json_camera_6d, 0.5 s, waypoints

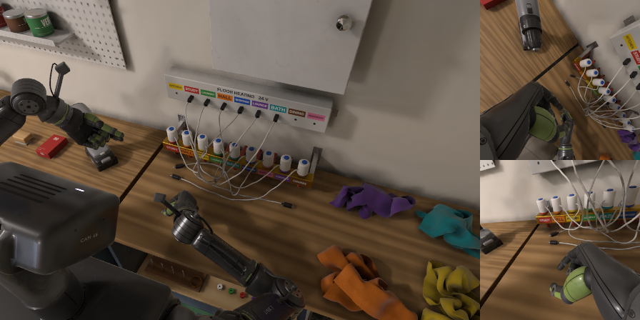R -225 146 1003, -66 26 71, 43 -64 63, 16, tips 15 25 124, 15 68 125, 7 43 74, -10 40 66, -21 39 60. L -330 -65 859, 89 36 29, 36 -18 -91, 16, tips 15 -25 124, 15 -68 126, 6 -44 74, -10 -40 66, -21 -39 59. Base. Camera 875, 1 -70 -72
{"right": {"position": [-0.225, 0.146, 1.003], "rotation": [-0.621, -0.720, -0.310, 0.430, -0.643, 0.634], "gripper": 0.016, "thumb": [0.015, 0.025, 0.124], "index": [0.015, 0.068, 0.125], "middle": [0.007, 0.043, 0.074], "ring": [-0.010, 0.040, 0.066], "little": [-0.021, 0.039, 0.060]}, "left": {"position": [-0.330, -0.065, 0.859], "rotation": [0.279, -0.916, 0.287, 0.365, -0.175, -0.914], "gripper": 0.016, "thumb": [0.015, -0.025, 0.124], "index": [0.015, -0.068, 0.126], "middle": [0.006, -0.044, 0.074], "ring": [-0.010, -0.040, 0.066], "little": [-0.021, -0.039, 0.059]}, "base": [0.000, 0.000, 0.000]}

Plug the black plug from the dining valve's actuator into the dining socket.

{"right": {"position": [-0.189, 0.056, 1.111], "rotation": [-0.616, -0.720, -0.320, 0.427, -0.646, 0.633], "gripper": 0.016, "thumb": [0.015, 0.025, 0.124], "index": [0.015, 0.068, 0.125], "middle": [0.006, 0.044, 0.073], "ring": [-0.010, 0.040, 0.066], "little": [-0.021, 0.039, 0.059]}, "left": {"position": [-0.329, -0.065, 0.859], "rotation": [0.280, -0.916, 0.287, 0.365, -0.175, -0.914], "gripper": 0.016, "thumb": [0.015, -0.025, 0.124], "index": [0.015, -0.068, 0.126], "middle": [0.006, -0.044, 0.074], "ring": [-0.010, -0.040, 0.066], "little": [-0.022, -0.039, 0.059]}, "base": [0.000, 0.000, 0.000]}
